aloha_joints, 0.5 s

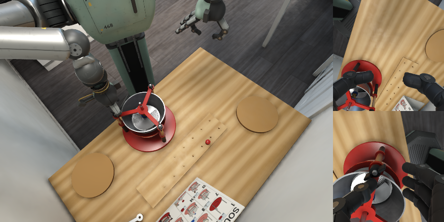R joints 127 35 -115 131 -69 21 -9, 399 -144 213, 0 0 -100, -98 -21 0, 37, tips 0 -26 144, 23 29 147, 0 29 147, -23 29 147. L joints 159 54 -121 136 -84 46 29, 344 261 353, 0 0 -100, 71 70 0, 40, tips 0 29 129, 23 -102 129, 0 -28 130, -23 -102 129. Torso joints 779. Base. Camera 806 -39 873, -42 10 -90, 37 93 -7
[2.775, 0.936, -2.107, 2.373, -1.460, 0.796, 0.499, 0.32, 0.000, 0.029, 0.129, 0.023, -0.102, 0.129, 0.000, -0.028, 0.130, -0.023, -0.102, 0.129, 2.212, 0.613, -2.002, 2.284, -1.201, 0.365, -0.152, 0.30, 0.000, -0.026, 0.144, 0.023, 0.029, 0.147, 0.000, 0.029, 0.147, -0.023, 0.029, 0.147, 0.779, 0.000, 0.000, 0.000]

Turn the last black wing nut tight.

[2.775, 0.936, -2.106, 2.374, -1.460, 0.797, 0.500, 0.32, 0.000, 0.029, 0.128, 0.023, -0.102, 0.130, 0.000, -0.029, 0.131, -0.023, -0.103, 0.130, 2.211, 0.644, -2.024, 2.257, -1.217, 0.363, -0.191, 0.35, 0.000, -0.033, 0.146, 0.023, 0.029, 0.147, 0.000, 0.029, 0.147, -0.023, 0.029, 0.147, 0.779, 0.000, 0.000, 0.000]
